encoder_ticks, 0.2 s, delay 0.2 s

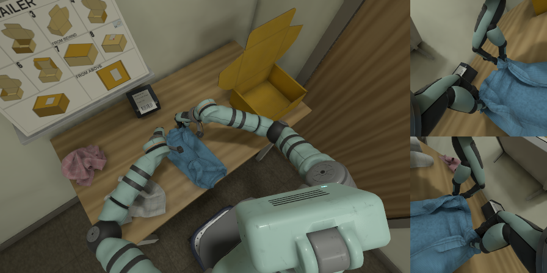R joints 52 33 -34 94 64 -80 39, 589 -86 67, 6 4 -100, 84 54 8, 0, tips 11 31 105, 18 41 105, 3 42 105. L joints 69 35 -60 93 58 -76 71, 580 17 67, 7 -3 -100, -91 40 -7, 0, tips 13 -34 105, 19 -43 106, 3 -39 106. Torso joints 206. Base. Camera 196 116 897, 32 -28 -91, -60 -80 3
2637,2418,1666,3120,2772,1132,2486,0,11,31,105,18,41,105,3,42,105,2836,2442,1362,3109,2712,1184,2860,0,13,-34,105,19,-43,106,3,-39,106,206,0,0,2048

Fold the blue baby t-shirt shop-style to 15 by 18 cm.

2613,2452,1679,3227,2787,1088,2545,0,19,71,79,13,14,87,5,27,96,2828,2471,1372,3216,2707,1117,2933,0,19,-74,78,14,-15,89,5,-24,96,206,0,0,2048
